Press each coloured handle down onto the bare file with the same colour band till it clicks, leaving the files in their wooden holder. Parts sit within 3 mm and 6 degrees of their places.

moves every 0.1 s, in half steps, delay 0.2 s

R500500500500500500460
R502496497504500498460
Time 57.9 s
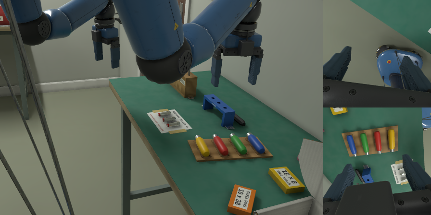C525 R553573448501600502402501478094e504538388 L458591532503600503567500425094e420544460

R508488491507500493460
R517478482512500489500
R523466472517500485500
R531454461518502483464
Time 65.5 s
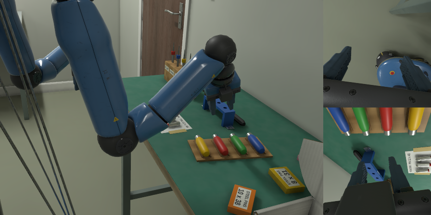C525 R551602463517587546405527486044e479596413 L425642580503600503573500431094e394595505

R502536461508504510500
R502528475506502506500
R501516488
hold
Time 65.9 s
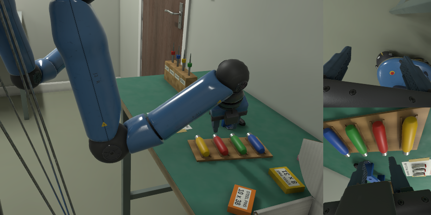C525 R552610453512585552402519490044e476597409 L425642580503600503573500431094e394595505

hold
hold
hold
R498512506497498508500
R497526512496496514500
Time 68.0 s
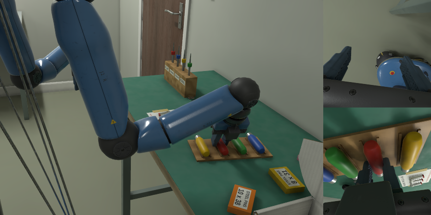C525 R551624458492589545401500484024e482596412 L425642580503600503573500431094e394595505

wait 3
R500476500501500496500
R501452503504496491500
R500430514507486476500
R497418529510474463500
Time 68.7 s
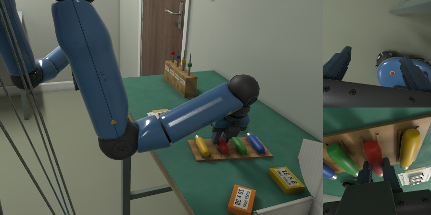C525 R551619458495589546402504483024e482596412 L425642580503600503573500431094e394595505

R494418549509466458500
R492422567506462458500
R488428576501460462500
R486434582500458464500
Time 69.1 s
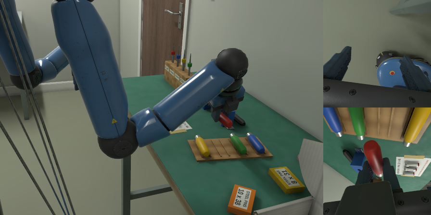C525 R550601468510585552414534461024e482596414 L425642580503600503573500431094e394595505

R484442585497460464500
R482450589493460467500
R479458592491460467500
R478464594489462469500
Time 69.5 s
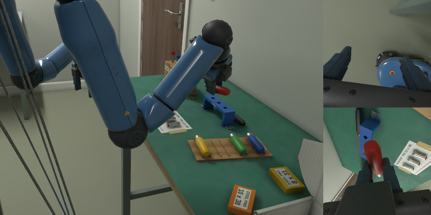C525 R546588487516583553443552436024e487593423 L425642580503600503573500431094e394595505

R477470595488462471500
R474474596488462471500
R473480598491464467500
R470482598490464464500
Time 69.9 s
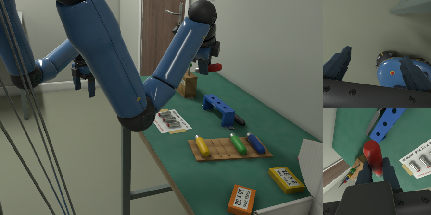C525 R541581509520584551478555419024e490588437 L425642580503600503573500431094e394595505

R469484597490464464500
R467486596490464464500
R467488596490466464500
R467488596490466464500
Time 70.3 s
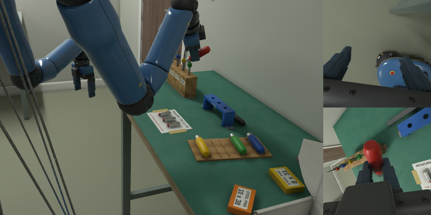C525 R534578531528581551516548414024e487584449 L425642580503600503573500431094e394595505

R466490595487466465500
R466490595487468465500
R464490596486468464500
R463492595486468464500
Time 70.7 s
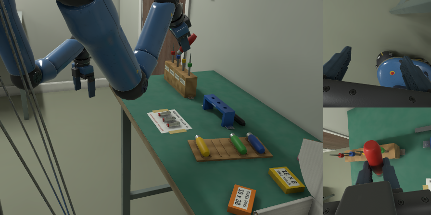C525 R526576553537577552550531419024e482577461 L425642580503600503573500431094e394595505

R463494591485470466500
R466494583486474471500
R476496565490482479500
R483498547495490489500
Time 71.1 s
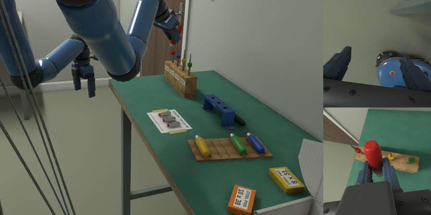C525 R518574573544573552572506431024e477568473 L425642580503600503573500431094e394595505

R494498523
R499498504
R501500498
hold
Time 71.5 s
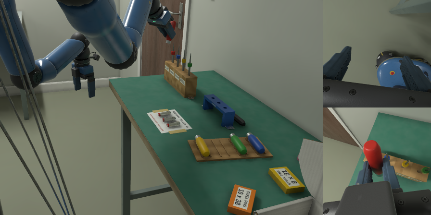C525 R515574580545572552575500434024e475564477 L425642580503600503573500431094e394595505

R502500501501500498500
R505498511506500494500
R509496523511500491500
R511496534516500487500
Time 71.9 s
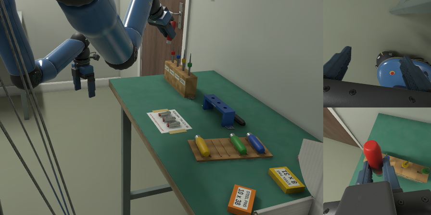C525 R516574581547570554575500434024e475564477 L425642580503600503573500431094e394595505

R513496542519500482500
R513500545523500480500
R513502542522500481500
R511506534516500487500
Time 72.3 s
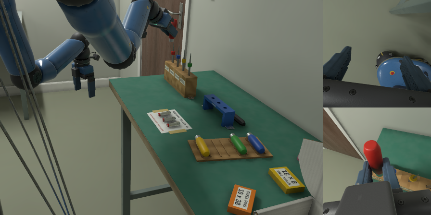C525 R519573590555555563575500434024e474564477 L425642580503600503573500431094e394595505

R509506526511500491500
R506504513
hold
hold
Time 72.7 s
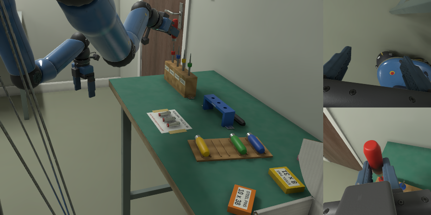C525 R521575596559545567575500434024e474562478 L425642580503600503573500431094e394595505

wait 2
R500504500
R500510500
R500516500
R498522499
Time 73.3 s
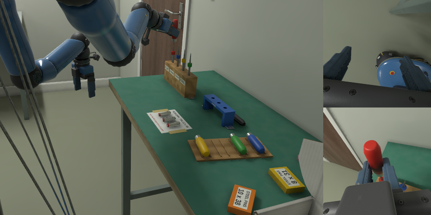C525 R521576596559546567575500434024e474562478 L425642580503600503573500431094e394595505

R498530499
R500534500
R500536500
R500534500
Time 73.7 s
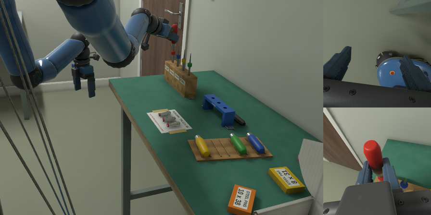C525 R521582596559546567575500434024e473563478 L425642580503600503573500431094e394595505

R500526500499500502500
R501524498496500502500
R501530498495500504500
R501536498494500506500 L502502501
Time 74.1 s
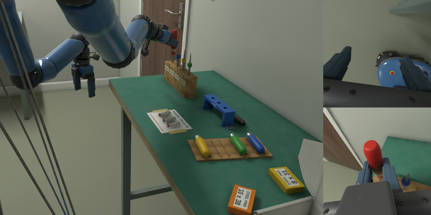C525 R521586596559545567575500434024e474563478 L425642580503600503573500431094e394595505

R502538501
hold
R503526499495500504500
R501514498496500502500
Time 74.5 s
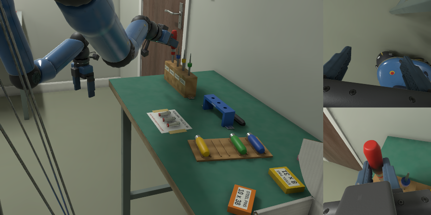C525 R520586596559545567575501434024e474563478 L425642579503600503573500431094e394595505

R501500498
R501490498497500501500
R500488500
hold
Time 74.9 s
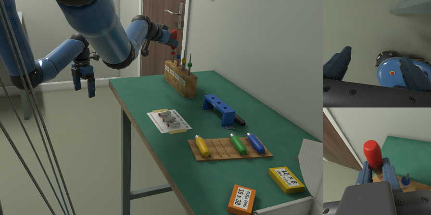C525 R521586596559546567575500434024e473564477 L425642580503600503573500431094e394595505

hold
hold
hold
R501506498
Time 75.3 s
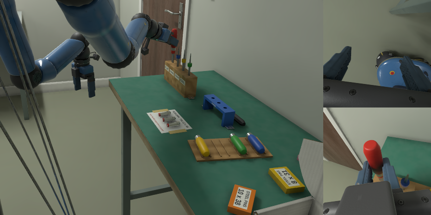C525 R520585596559545567575500434024e473563478 L425642580503600503573500431094e394595505

R501510498500500500520
hold
hold
R498500499
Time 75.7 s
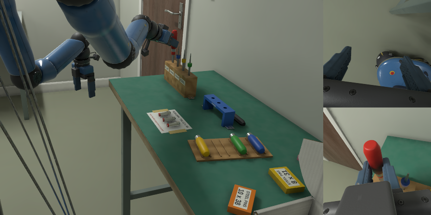C525 R521586596559545567575500434024e474564477 L425642580503600503573500431094e394595505

hold
hold
R500500500
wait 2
R487490484
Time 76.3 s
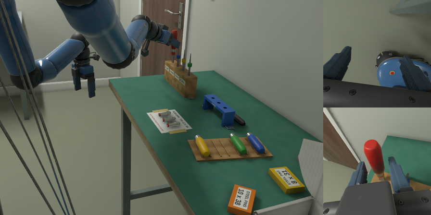C525 R520587596559546567575500434044e473564477 L425642580503600503573500431094e394595505

R472478467501502503500
R462470446506506513500
R461466428509512526500
R484476412513516535500
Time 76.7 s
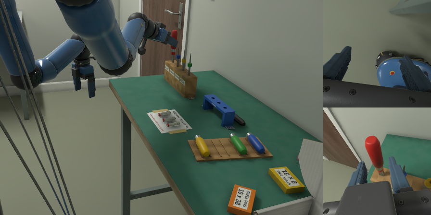C525 R515582589558547567574505433044e471570472 L425642580503600503573500431094e394595505

R511490404514520541500
R534504405513522542500
R549512408512524544500
R554516409510526543500 L500500500
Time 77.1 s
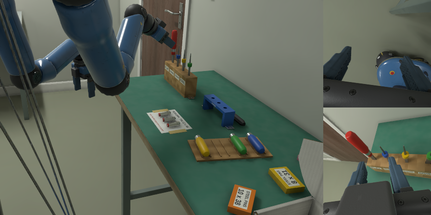C525 R516580568552557564558531425044e472580460 L425642580503600503573500431094e394595505

R553516410510528543500
R554516411510530543500
R556518410508530542500
R556518410507530540500
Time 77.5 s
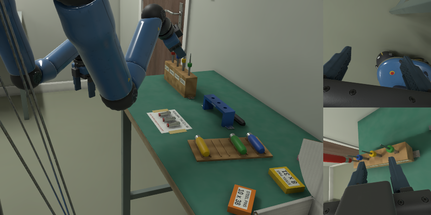C525 R528583549544568559528552419044e478586450 L425642580503600503573500431094e394595505

R556518412505532539500
R555520414505534539500
R555520414503534538500
R556520412502534537500
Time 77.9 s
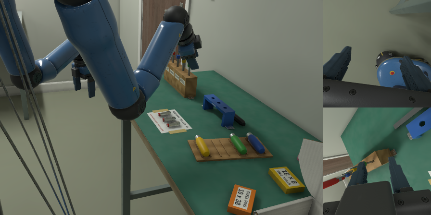C525 R540587529535577553490559420044e485588442 L425642580503600503573500431094e394595505

R553520413502536537500
R553520413501538534500
R555522414499538533500
R552526415497538534500
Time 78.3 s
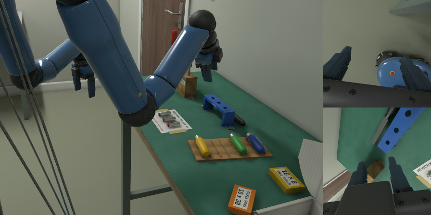C525 R552592509525585546453553429044e492588436 L425642580503600503573500431094e394595505

R552530415495538533500
R551534414495540533500
R548534414494540530500
R547538416494540527500
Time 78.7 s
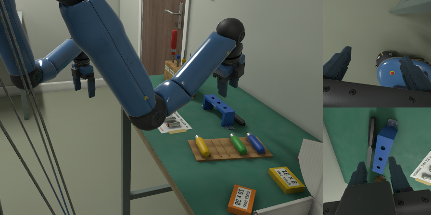C525 R564599490514591538422534447044e499587431 L425642580503600503573500431094e394595505

R546542417492542526500
R542544420491540525500
R537542426492536523500
R527534441494524516500
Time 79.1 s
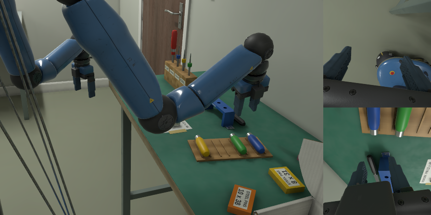C525 R574608471505595530404513474044e505586425 L425642580503600503573500431094e394595505

R518524459496510507500
R509512479496504502500
R502502494
hold
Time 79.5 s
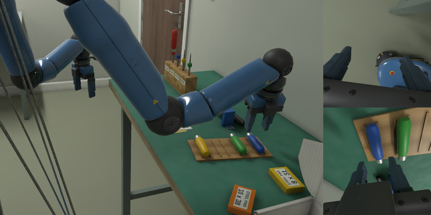C525 R579614462501597526401505485044e508585422 L425642580503600503573500431094e394595505

hold
hold
hold
R502512494499498502500
R501526488499498504500
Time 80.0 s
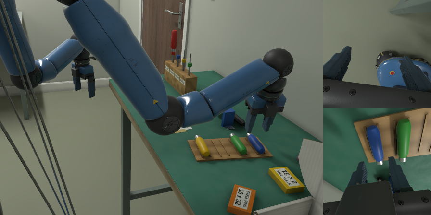C525 R579614462501597526401505485044e507585422 L425642580503600503573500431094e394595505

R498536492498498506500
R499540497497498505500
R499534502498500503500
R498524503
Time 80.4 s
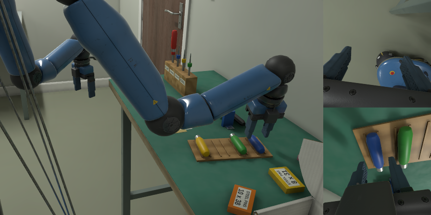C525 R579620460497597524401501483044e508585422 L425642580503600503573500431094e394595505

R498512503
hold
R500500500
R501500498500500500460
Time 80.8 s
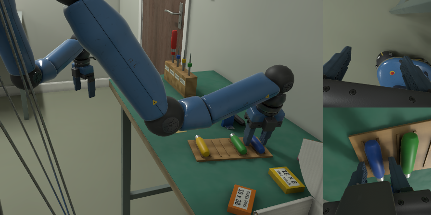C525 R579625461496597524401500484044e507585422 L425642580503600503573500431094e394595505

R500500500500500500460
R500498500500500500460
hold
R500500500500500500472
R500500500
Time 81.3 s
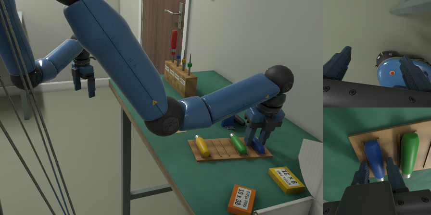C525 R579625461496597524401500484024e507585422 L425642580503600503573500431094e394595505

hold
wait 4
R500476500501498498500
R501450503503494495500
R497428515507484483500
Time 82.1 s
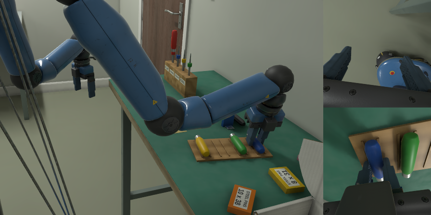C525 R579624461496597524401500483024e507585422 L425642580503600503573500431094e394595505

R490416529510472471500
R481416547511464466500
R473422562509462468500
R468428570507462468500
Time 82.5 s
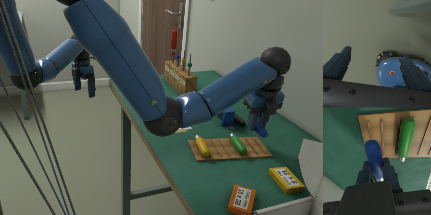C525 R577608465508595530407517469024e505586423 L425642580503600503573500431094e394595505

R464432575505464467500
R464440579503466466500
R461446580503466463500
R459452583501466462500
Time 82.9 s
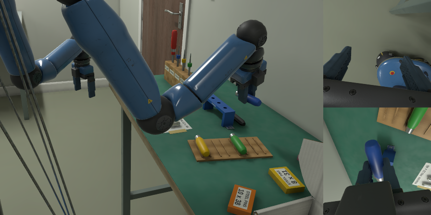C525 R570592481522590538427541446024e500587429 L425642580503600503573500431094e394595505

R457458586499468461500
R454464587498470460500
R451468588495472461500
R451474588495472461500
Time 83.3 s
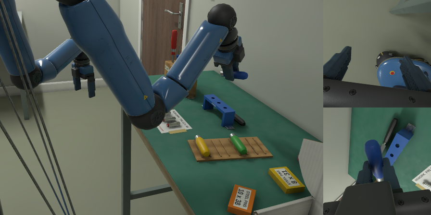C525 R560582501537581546458558430024e493588436 L425642580503600503573500431094e394595505

R450476589493474460500
R448480588492476458500
R447480587492476458500
R445482586491478460500
